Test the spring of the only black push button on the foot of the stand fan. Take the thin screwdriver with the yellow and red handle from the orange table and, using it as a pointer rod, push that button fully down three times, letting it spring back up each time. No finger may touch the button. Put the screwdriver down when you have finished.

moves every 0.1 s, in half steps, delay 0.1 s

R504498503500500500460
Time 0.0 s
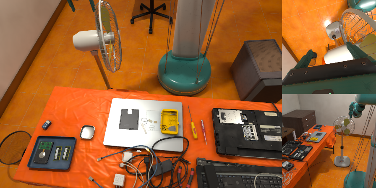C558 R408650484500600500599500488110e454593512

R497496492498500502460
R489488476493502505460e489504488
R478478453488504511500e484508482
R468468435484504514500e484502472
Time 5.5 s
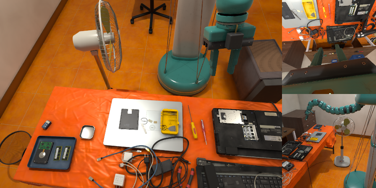C558 R551606331504591458600500508040e547564411

hold
hold
hold
R504502503
R504510503e506504499
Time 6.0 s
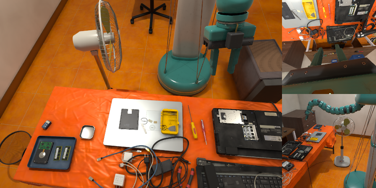C558 R551606332504591458600500508040e547565411

R504518503e506514499
R504522503e504522499
R500528502e501530496
R502536500e500534498
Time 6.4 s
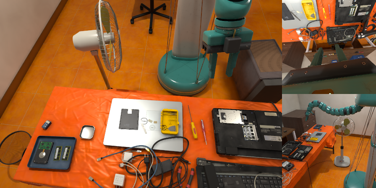C558 R551611332504591458600500508040e548570412

R502544502e500542498
R502550502e500546498
R502544502e500542498
R504540503e500540498
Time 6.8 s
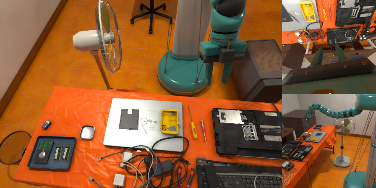C558 R551621332504591458600500508040e548579412

R504534503e500536498
R502532500e501532496
R500538500e501536496
R502544502e500542498
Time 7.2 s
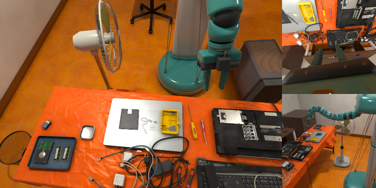C558 R551629331504591458600500508040e548587412

R502536502e500538498
R502538502e500538498
R502538502e500536498
R504534503e500534498
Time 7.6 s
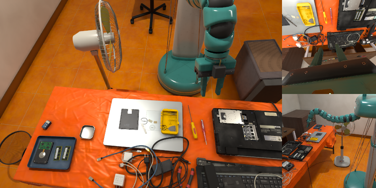C558 R551638332504591458600500508040e548596412

R504532501e501532496
R502532502e501532496
R500532502e500530498
R502530502e500530498
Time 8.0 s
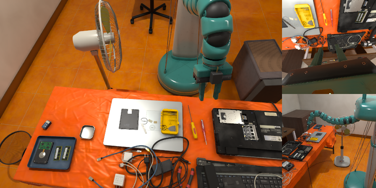C558 R551645332504591458600500508040e548603412

R502530502e501530496
R502530500e501530496
R502538502e500538498
R504536503e500538498
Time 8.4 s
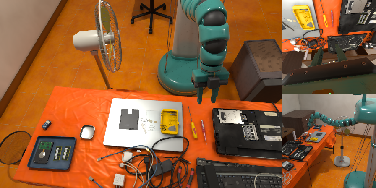C558 R551653332504591458600500508040e548610412

R502536502e500536498
R502536500e500534498
R502538502e500538498
R502540502e500540498
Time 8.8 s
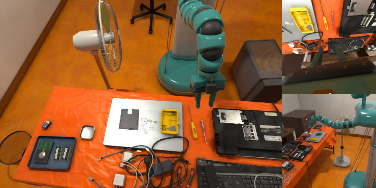C558 R551662332504591458600500508040e548619412

R502536502e500536498
R502532502e500532498
R502532500e500532498
R502540500e500540498
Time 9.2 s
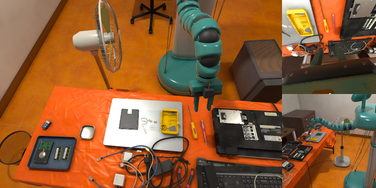C558 R551668332504591458600500508040e548626412

R502544502e502544498
R502544502e500544498
R504540503e500540498
R504534501e500534498
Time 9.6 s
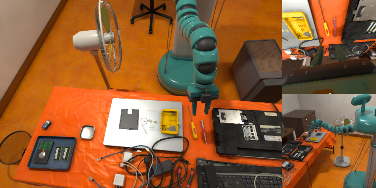C558 R551678332504591458600500508040e548636412

R500536502e500536498
R500536502e500536498
R502536502e500536498
R504532501e500532498
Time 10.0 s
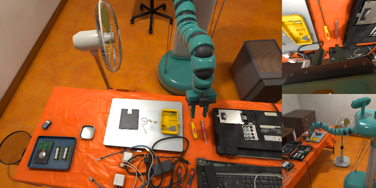C558 R551686332504591458600500508040e548644412

R502534500e500534498
R500534502e500536498
R502530502e500534498
R504522503e502526498
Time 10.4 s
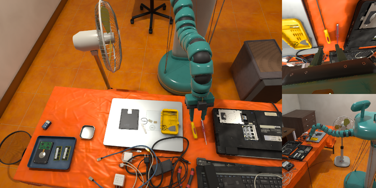C558 R551693332504591458600500508040e548651412

R502516502e502516500
R502510502e502508500
Re500504498
hold
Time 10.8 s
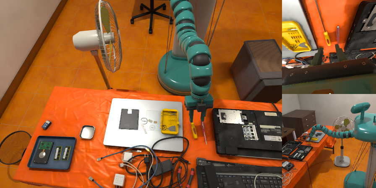C558 R551695332504591458600500508040e548654412

hold
hold
R501512496
R499530492
R500548486
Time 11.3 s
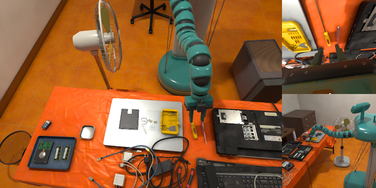C558 R551697331504591458600500508040e548654411

R500558484
R500554488
R499540492
R499530496
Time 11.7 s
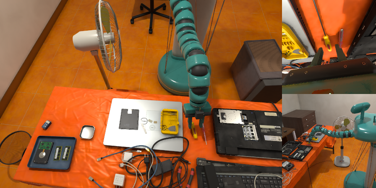C558 R551708328504591458600500508040e548657410

R499520496
R500512498
R502508500
hold
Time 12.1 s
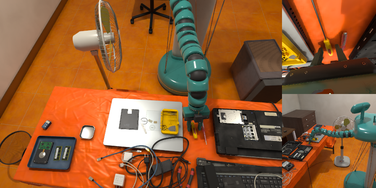C558 R551712327504591458600500508040e548658409

hold
hold
R502498502500500502460
hold
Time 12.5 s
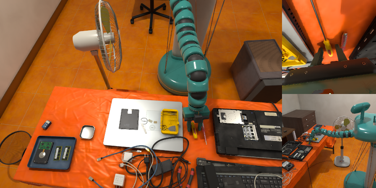C558 R551712327503591458600500508040e548658409

hold
R500500500
hold
hold
